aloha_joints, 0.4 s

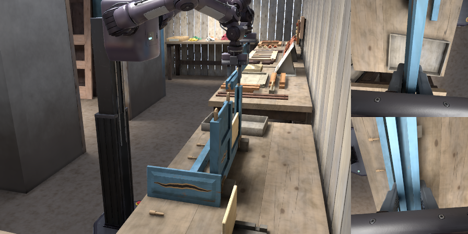R joints 109 1 -116 76 -69 24 75, 520 22 381, 0 0 -100, 100 0 0, 32. L joints 131 45 -138 90 -73 27 37, 527 338 448, 0 0 -100, -100 1 0, 18. Torso joints 874. Base. Camera 747 -1507 692, -30 90 -30, 95 31 -3
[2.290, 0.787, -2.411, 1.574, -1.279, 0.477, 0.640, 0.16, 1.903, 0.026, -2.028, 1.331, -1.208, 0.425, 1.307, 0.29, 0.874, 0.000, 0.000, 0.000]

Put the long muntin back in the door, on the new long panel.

[2.293, 0.788, -2.411, 1.575, -1.282, 0.477, 0.640, 0.00, 1.861, 0.044, -2.034, 1.344, -1.171, 0.382, 1.313, 0.00, 0.874, 0.000, 0.000, 0.000]
